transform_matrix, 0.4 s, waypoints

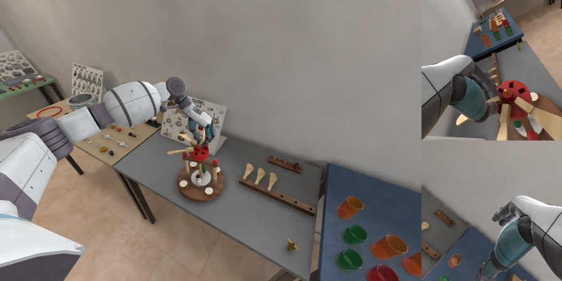R 560 -410 1332, 0 0 -100, 100 0 0, 119, tips 21 -14 152, 30 130 154, 6 130 155. L 646 243 1032, -8 -6 -100, 0 100 -6, 8, tips 21 -45 152, 34 -73 154, 9 -73 154. Base. Head 18 42. Camera 107 26 1555, 71 23 -67, 31 -95 0
right matrix: -0.001 1.000 0.001 0.560 1.000 0.001 0.002 -0.410 0.002 0.001 -1.000 1.332; gripper: 0.119; thumb: 0.021 -0.014 0.152; index: 0.030 0.130 0.154; middle: 0.006 0.130 0.155
left matrix: -0.997 0.000 -0.077 0.646 0.005 0.998 -0.060 0.243 0.077 -0.061 -0.995 1.032; gripper: 0.008; thumb: 0.021 -0.045 0.152; index: 0.034 -0.073 0.154; middle: 0.009 -0.073 0.154
base: 0.000 0.000 0.000
head: 0.315 0.733

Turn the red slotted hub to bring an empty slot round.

right matrix: -0.001 1.000 0.001 0.560 1.000 0.001 0.001 -0.410 0.001 0.001 -1.000 1.332; thumb: 0.021 -0.013 0.152
left matrix: -0.949 -0.313 -0.046 0.643 -0.308 0.947 -0.089 0.256 0.071 -0.070 -0.995 1.031; gripper: 0.000; thumb: 0.025 -0.074 0.140; index: 0.031 -0.058 0.148; middle: 0.008 -0.060 0.147
